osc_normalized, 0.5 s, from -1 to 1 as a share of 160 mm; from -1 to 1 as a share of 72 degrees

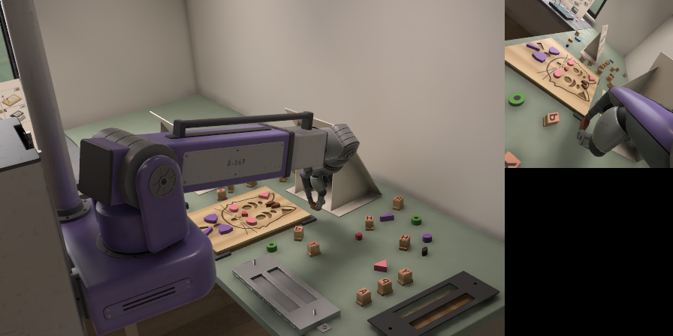R 567 278 87, 0 -1 -100, -2 100 -1, 5, tips 16 28 121, 16 63 122, 7 33 70, -8 29 64, -17 31 57. Base. Camera -182 -1002 883, 38 83 -42, 89 -45 -9

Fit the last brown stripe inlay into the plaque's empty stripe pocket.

[-0.127, 0.619, -0.006, 0.000, -0.006, -0.587, 1.00, 0.000, 0.000, 0.000, 0.000, 0.000, 0.000, 0.000, 0.000, 0.000, 0.000, 0.000, 0.000, 0.000, 0.000, 0.000, 0.000, 0.000, 0.000]
